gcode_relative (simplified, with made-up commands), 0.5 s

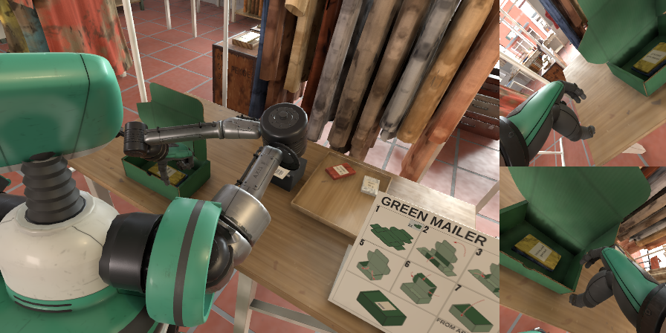R 429 -53 119, 2 -7 -100, 90 -42 5, 67, tips 15 5 124, 24 88 126, 6 88 126, -10 40 66, -21 39 59. L 563 283 139, 11 -7 -99, -83 55 -14, 59, tips 14 -9 124, 24 -84 125, 6 -84 125, -9 -40 66, -22 -39 60. Base. Camera -175 -291 714, 75 3 -66, 11 -99 7

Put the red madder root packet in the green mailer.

T1 G91 G1 X4.3 Y-106.3 Z6.8 A-0.5 B0.1 C0.1 S71.4
T1 M100 (thumb) -0.2 -1.6 0.0
T1 M100 (index) 0.0 1.0 0.0
T1 M100 (middle) 0.0 1.4 0.0
T2 G91 G1 X0.0 Y0.0 Z0.0 A0.0 B0.0 C0.0 S59.8
